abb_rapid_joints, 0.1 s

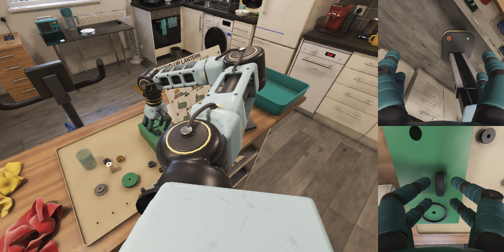R joints 78 117 -98 104 -89 71 122, 251 -588 104, 1 0 -100, 71 71 0, 27, tips 19 -22 131, 19 22 131, -19 22 131, -19 -22 131. L joints 125 68 -94 129 -61 104 -26, 329 226 344, 0 0 -100, 0 -100 0, 112, tips 19 66 131, 19 -66 131, -19 -66 131, -19 66 131. Torso joints 799. Base. Head -83 44. Camera 62 -83 623, 9 -71 -69, -99 -12 0
T_ROB_R: MoveAbsJ [78.2,116.5,-97.6,104.0,-89.3,70.7,121.9], vmax, fine, tool0;
T_ROB_R: g_MoveTo 27.1;
T_ROB_R: Set_thumb [18.5,-21.8,131.0];
T_ROB_R: Set_index [18.6,21.5,130.7];
T_ROB_R: Set_middle [-18.6,21.7,130.8];
T_ROB_R: Set_ring [-18.6,-21.9,131.0];
T_ROB_L: MoveAbsJ [125.1,67.9,-93.8,128.8,-61.2,103.6,-25.9], vmax, fine, tool0;
T_ROB_L: g_MoveTo 111.7;
T_ROB_L: Set_thumb [18.6,66.1,131.0];
T_ROB_L: Set_index [18.6,-66.1,131.0];
T_ROB_L: Set_middle [-18.6,-66.1,131.0];
T_ROB_L: Set_ring [-18.6,66.1,131.0];
Set_torso [798.8];
Set_base [0.0,0.0,0.0];
Set_head [-83.1,43.9];

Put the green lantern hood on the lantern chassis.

T_ROB_R: MoveAbsJ [78.0,116.3,-98.7,104.0,-89.5,69.4,122.1], vmax, fine, tool0;
T_ROB_R: g_MoveTo 27.7;
T_ROB_R: Set_thumb [18.5,-21.5,131.0];
T_ROB_R: Set_index [18.6,21.9,130.8];
T_ROB_R: Set_middle [-18.6,22.1,130.9];
T_ROB_R: Set_ring [-18.6,-22.1,130.6];
Set_base [0.1,0.1,0.0];
Set_head [-82.9,43.9];
